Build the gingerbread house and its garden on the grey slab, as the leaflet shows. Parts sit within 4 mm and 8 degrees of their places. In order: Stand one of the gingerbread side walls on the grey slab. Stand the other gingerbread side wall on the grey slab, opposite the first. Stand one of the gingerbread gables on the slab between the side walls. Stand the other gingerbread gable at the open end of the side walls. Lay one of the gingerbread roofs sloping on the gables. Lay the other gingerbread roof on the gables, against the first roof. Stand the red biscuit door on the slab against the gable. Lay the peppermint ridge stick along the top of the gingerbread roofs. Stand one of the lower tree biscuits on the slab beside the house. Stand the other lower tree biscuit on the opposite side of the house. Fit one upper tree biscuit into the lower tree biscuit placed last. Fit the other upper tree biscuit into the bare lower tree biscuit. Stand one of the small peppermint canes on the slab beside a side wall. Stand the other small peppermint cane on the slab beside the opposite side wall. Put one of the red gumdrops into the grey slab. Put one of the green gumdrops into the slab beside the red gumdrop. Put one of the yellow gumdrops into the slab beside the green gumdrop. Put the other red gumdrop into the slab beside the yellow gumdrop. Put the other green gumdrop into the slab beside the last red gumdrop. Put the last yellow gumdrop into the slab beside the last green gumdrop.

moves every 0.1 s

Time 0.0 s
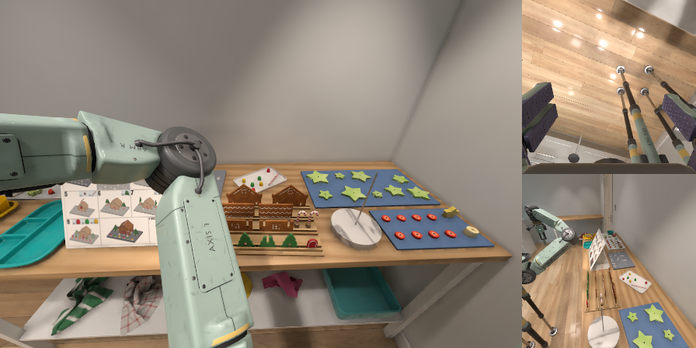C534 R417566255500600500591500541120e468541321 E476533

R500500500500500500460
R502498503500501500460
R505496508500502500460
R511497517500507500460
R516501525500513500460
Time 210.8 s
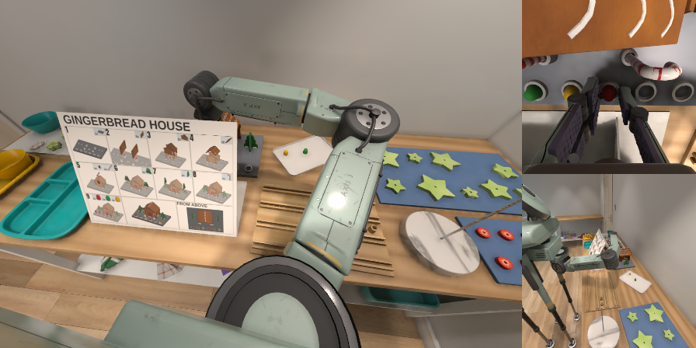C550 R467613360499600501600501490024e552557325 E513550

R507483499
R516482499500500500504
R530484497
R543488495
R550491496
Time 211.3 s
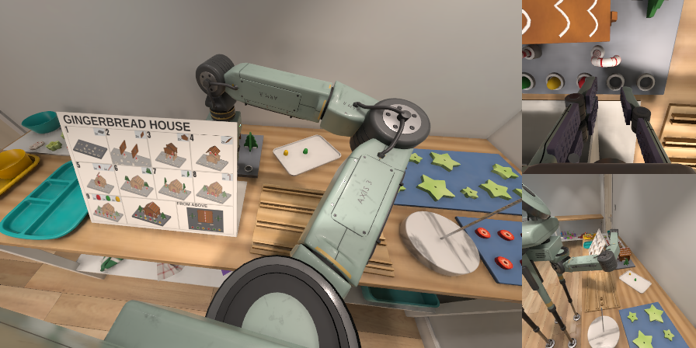C550 R480605359499600501600501490028e561554318 E513550

R552494498
R554496501500500499500
R553497505e527501470
R553498510e522503474
R552499514
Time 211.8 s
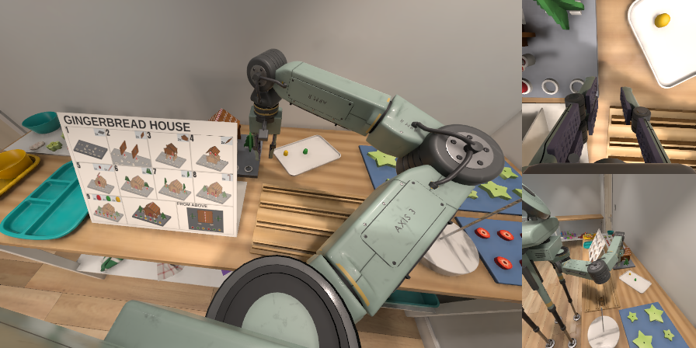C550 R508603360499600501600501490028e577556302 E513550

R551501518
R549502522
R547503526
R543504529500500499500
R540506530
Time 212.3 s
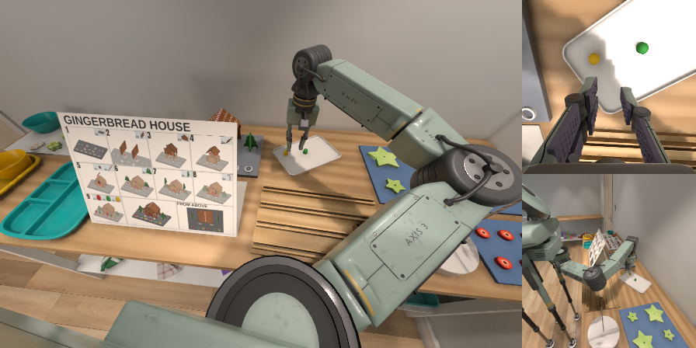C550 R533603373499600501600501490028e581560297 E513550

R535508529
R523509521
R513509513
R505505506
hold
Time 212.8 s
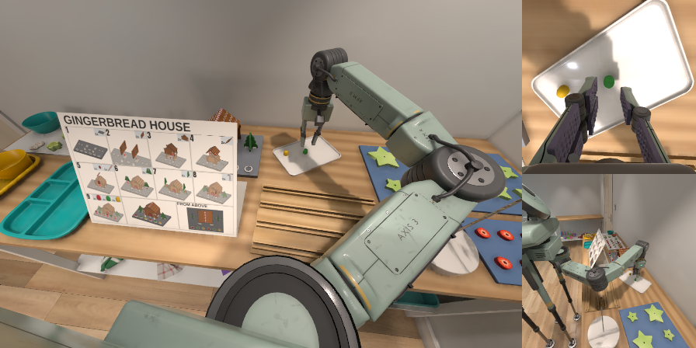C550 R545608382499600500600501490028e580563300 E513550

hold
R500500500
R500501500
R500505500
R500509500
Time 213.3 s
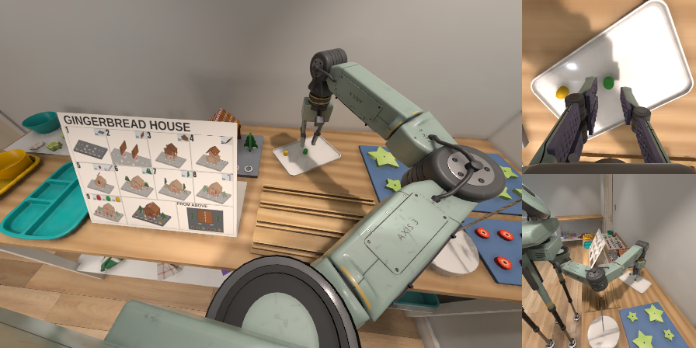C550 R545608382500600501600500490028e580563300 E513550

R500514499499500499500
R500517499
R499515500
R500511500
R500509500
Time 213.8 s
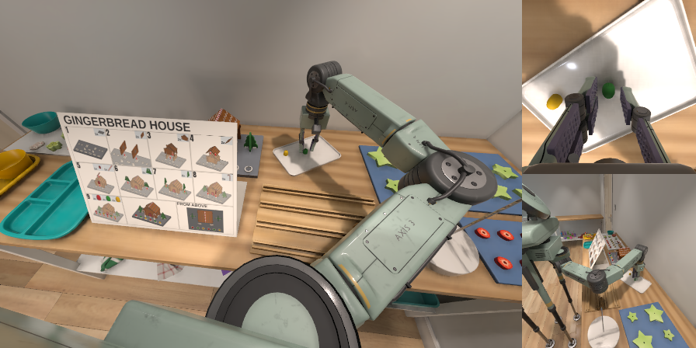C550 R545616382501600500600499490028e581566300 E513550

R500508500
hold
hold
R500500500500500500486
R500500500
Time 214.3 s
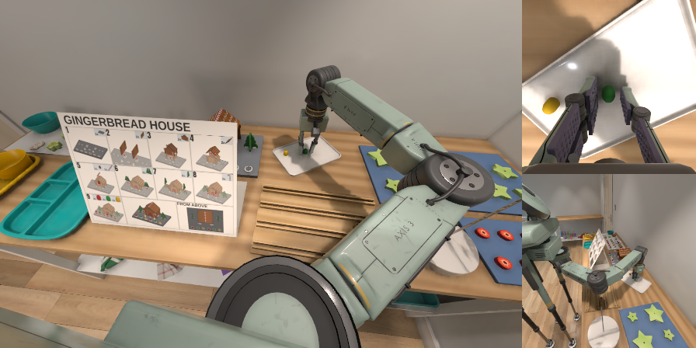C550 R545618382501600500600499490026e581567300 E513550

hold
hold
R500499500
R500493500
R499487499
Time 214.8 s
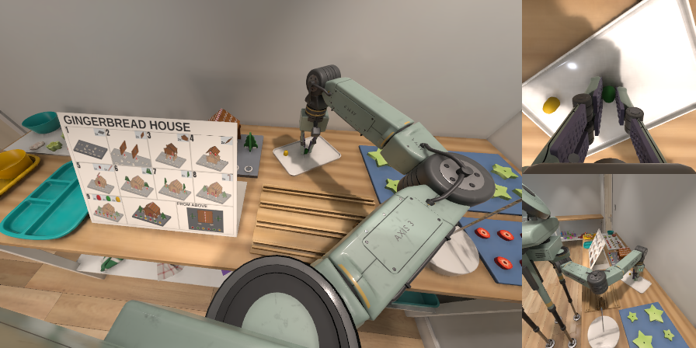C550 R545617382501600500600499490016e581567300 E513550

R496483495
R491482490
R482482481
R474484473
R467486469
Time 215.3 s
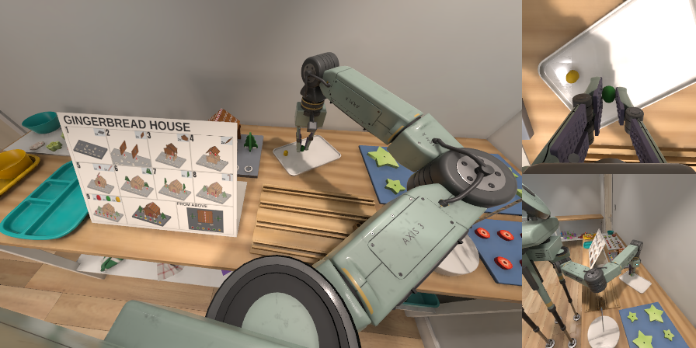C550 R538608374501600500600499490016e582562297 E513550

R463489469
R459491471
R457492475
R454494480
R452496485
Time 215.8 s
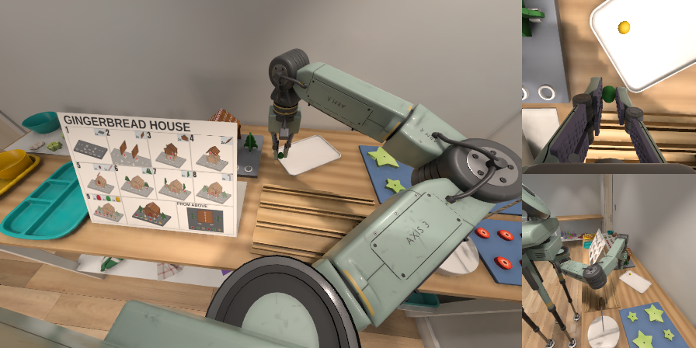C550 R516603360501600501600499490016e580557298 E513550

R450499490
R450501494
R449504498
R451508502
R458514505
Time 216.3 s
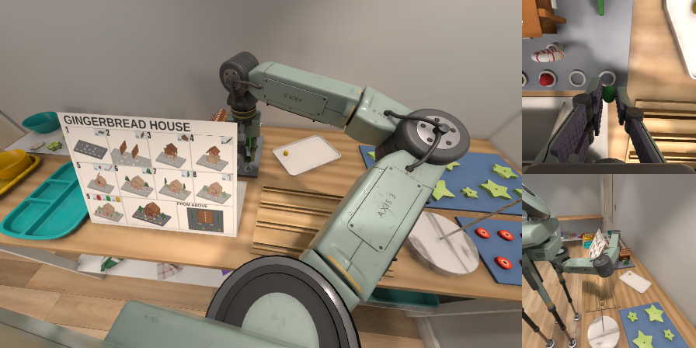C550 R489604357501600500600499490016e567554313 E513550

R467518505
R481516503
R492513501
R498507500
R500503500
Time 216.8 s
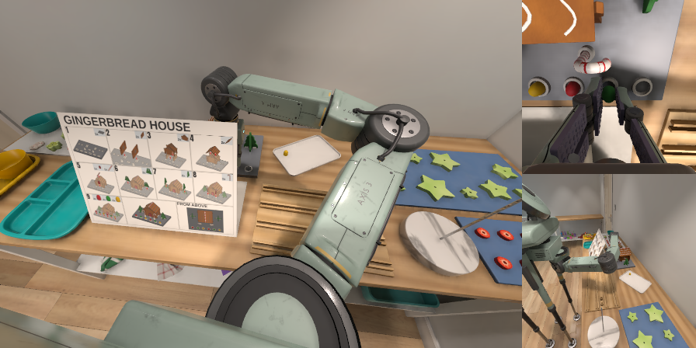C550 R479611358501600500600499490016e560556319 E513550

hold
hold
R500500500
R500502500
R500504500501500501500
R500505500
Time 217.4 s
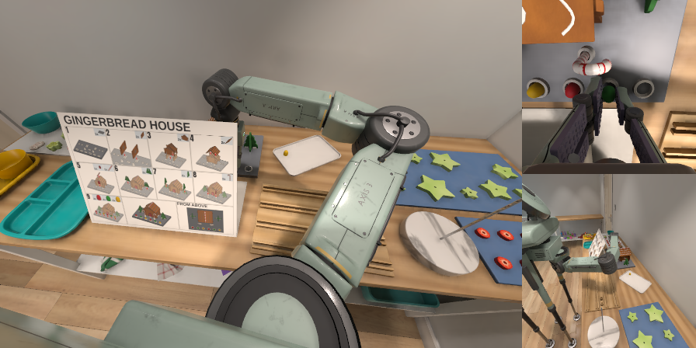C550 R479613358500600501600500490016e561557319 E513550

R500504500
R500504500
R500504500
R500503500
hold
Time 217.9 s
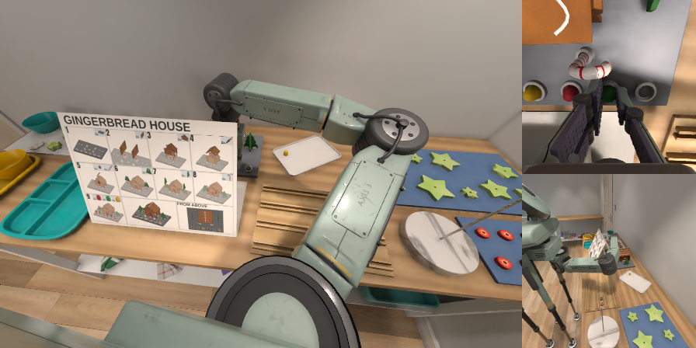C550 R479615358500600501600500490016e561558319 E513550

hold
hold
R500500500500500500508
hold
hold
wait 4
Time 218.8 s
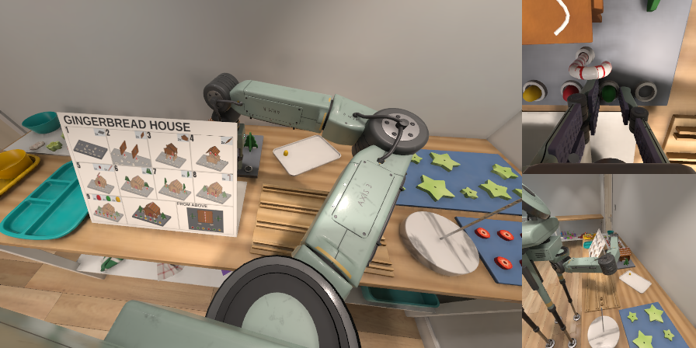C550 R479615358500600501600500490024e561558319 E513550

hold
R500497500
R500490500
R503485499
R509484498
R520486497500500500504
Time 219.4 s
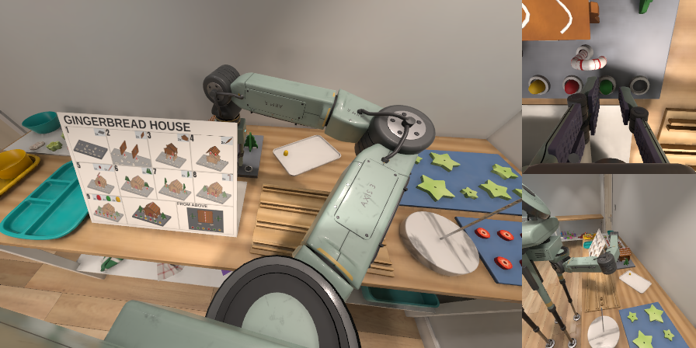C550 R481609358500600501600500490024e562556318 E513550

R533489495
R544492496
R548494500
R548496507499500499500
R547497515
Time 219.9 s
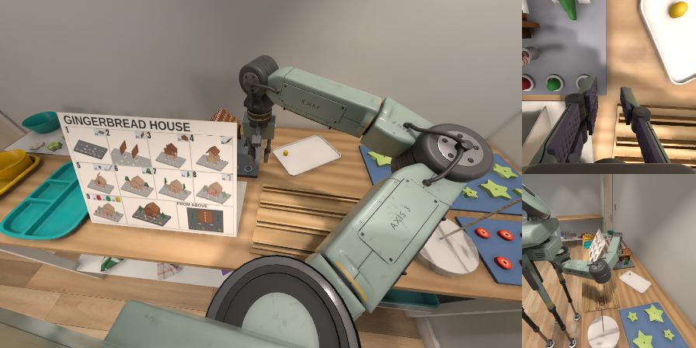C550 R501605357500600501600501490028e576557304 E513550

R543499524
R539501532
R532503535
R527504536
R519506529
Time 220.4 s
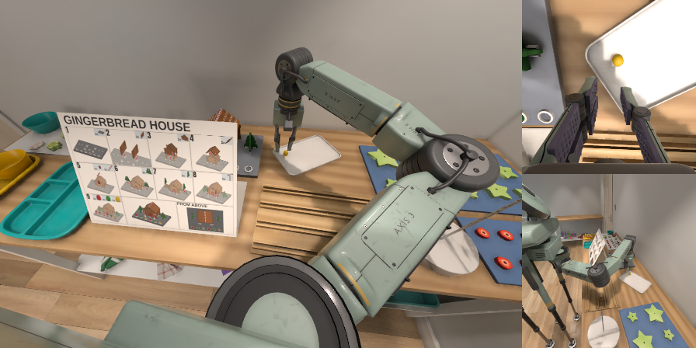C550 R522605372500600500600500490028e577560303 E513550

R511507520
R505506510
R501503504
hold
hold
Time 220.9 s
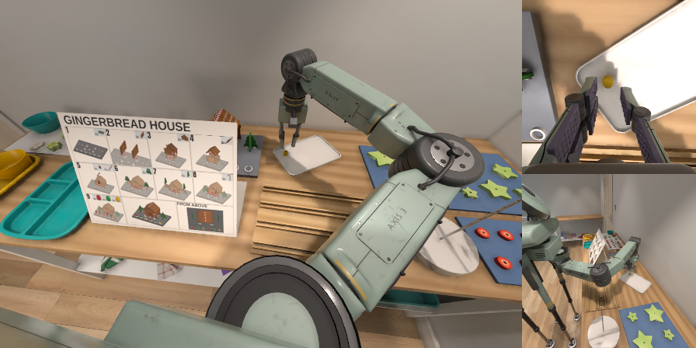C550 R526608380500600500600500490028e576561306 E513550

hold
R499504500
R499510500
R499515501
R500517501
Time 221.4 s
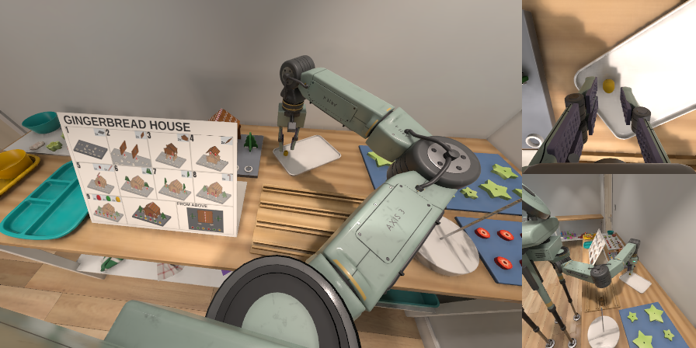C550 R526611380500600500600500490028e576563306 E513550

R500514500
R500511499
R500508500
R500507500
R500504500
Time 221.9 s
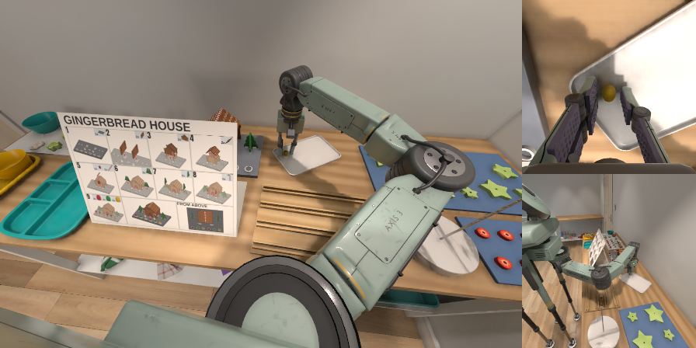C550 R526618380500600500600500490028e577566306 E513550

hold
hold
R500500500500501500486
hold
hold
hold
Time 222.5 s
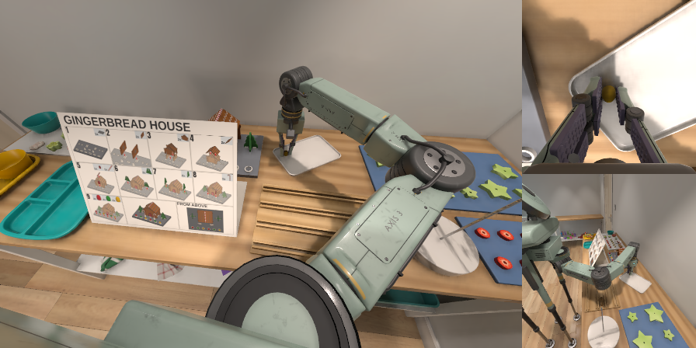C550 R526618380500600500599500489016e577566306 E513550

hold
hold
R500496500
R500490500
R497484498
R491481494
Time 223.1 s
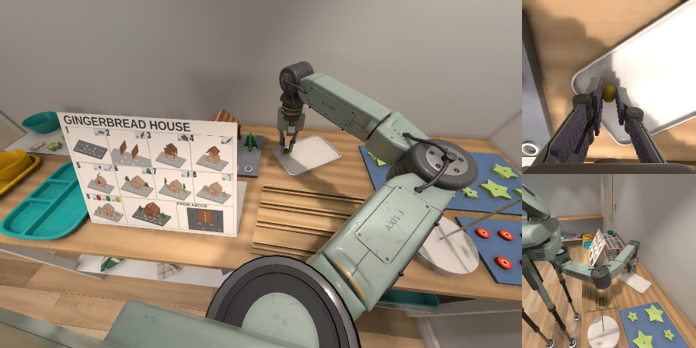C550 R526615380500600500599500489016e577564306 E513550

R481480489
R471480482
R462482476
R458486473
R458491473
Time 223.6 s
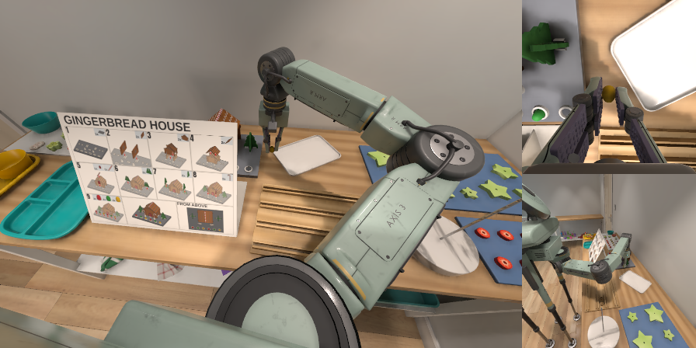C550 R509604369501600501599499489016e574558307 E513550

R457497473
R463506477e490494509
R471514482
R482518489
R491517495
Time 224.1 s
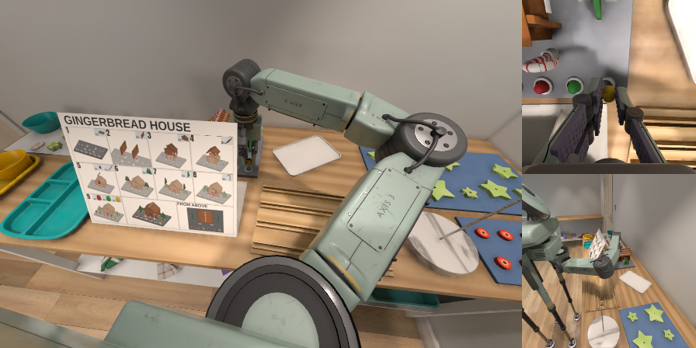C550 R492607358501600501599499489016e569556312 E513550

R497511498
R500505499
hold
hold
hold
R500501500
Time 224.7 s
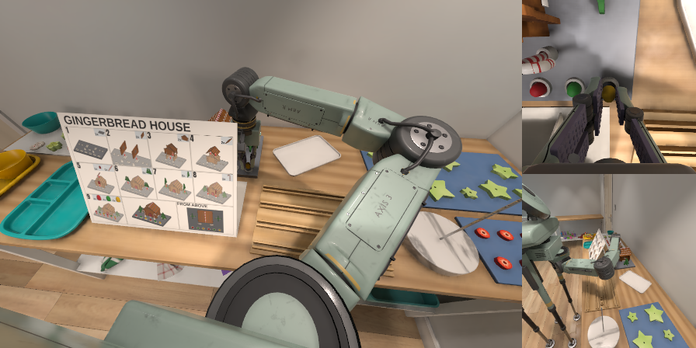C550 R491611357500600500599500489016e569558312 E513550

R500503501501499501500
R500504501
R500504500
R500504500
R500505500
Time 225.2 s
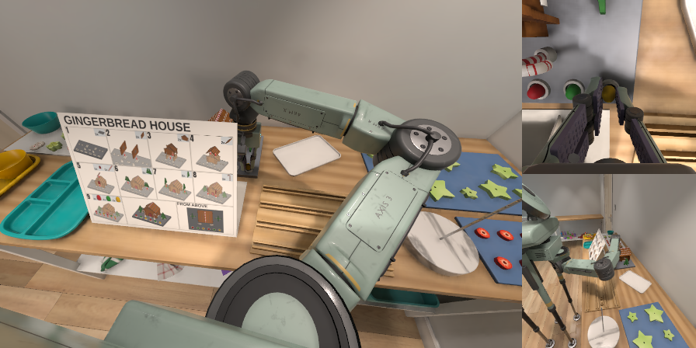C550 R491613358500600501600501490016e570559312 E513550

R500505500
R500504500
R500503500
R500502500
hold
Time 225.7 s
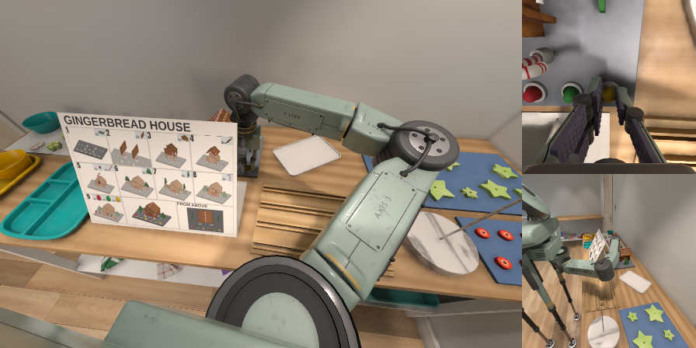C550 R491615358499600501600501490016e570560312 E513550

hold
R500500500500500500508
hold
hold
hold
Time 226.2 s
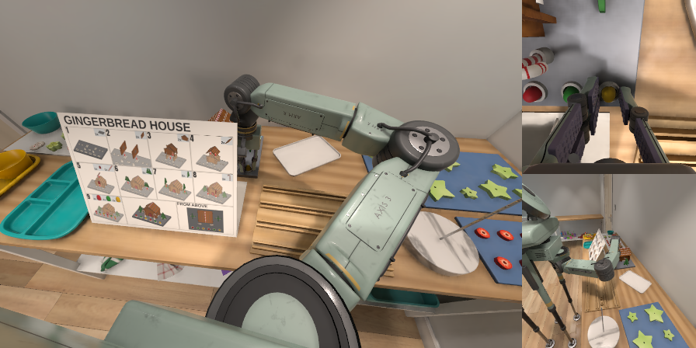C550 R491615358499600501600501490024e570560312 E513550

R500497500
R500491500
R503484502
R507478506
R513472511500500500516
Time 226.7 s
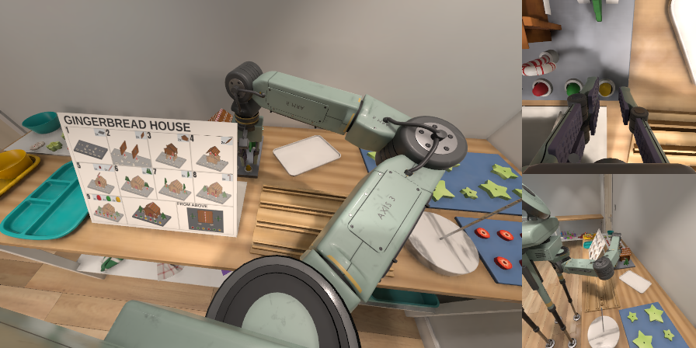C550 R493607359499600501600501490024e570557311 E513550

R521468516
R526464516
R528461511
R528460501
R526460488
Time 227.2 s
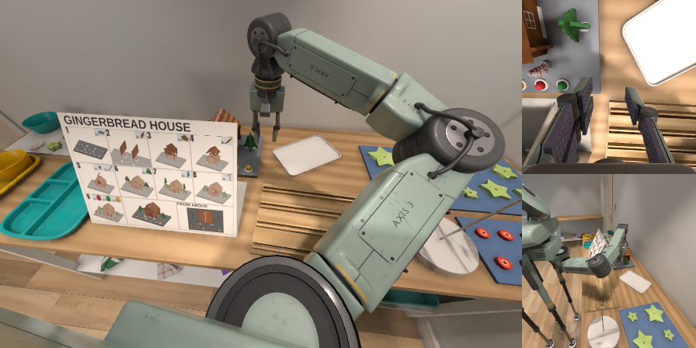C550 R506589364499600501600501490040e572550306 E513550

R522465478499500499500
R517471473
R511481474
R507490480
R504497488
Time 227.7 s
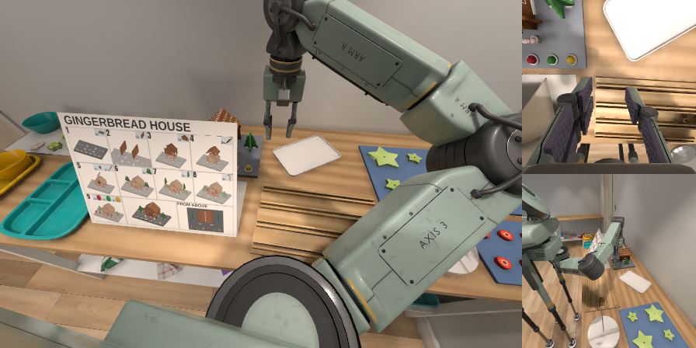C550 R514575352500600501600500490040e577545295 E513550

hold
hold
hold
hold
hold
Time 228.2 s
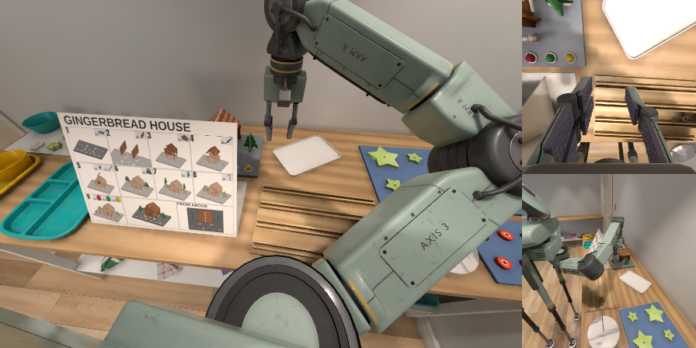C550 R514575351500600500600500490040e578545294 E513550

hold
hold
hold
hold
hold
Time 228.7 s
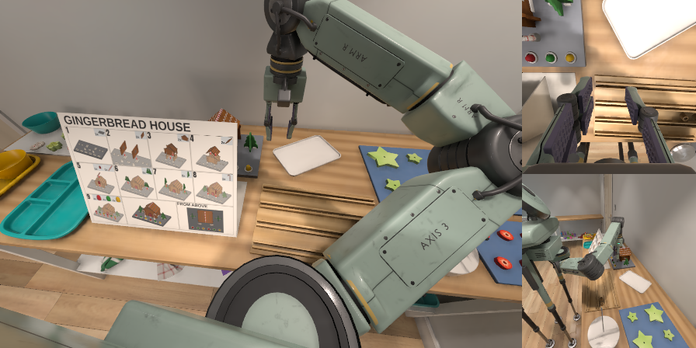C550 R514575351500600500600500490040e578545294 E513550

done
